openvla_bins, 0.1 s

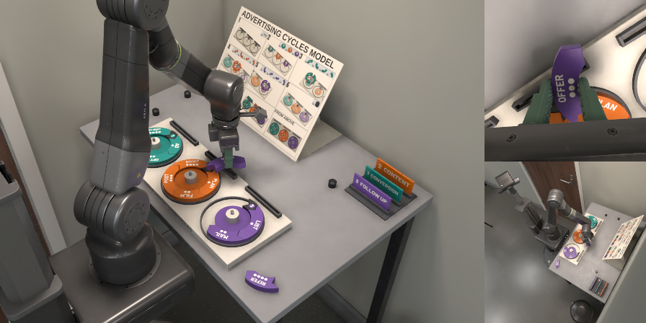R -39 -8 1430, 0 73 68, 17 67 -72, 30. Base. Camera 1040, 0 -73 -68

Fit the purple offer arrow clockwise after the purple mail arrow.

123 140 114 129 105 107 1 128 128 128
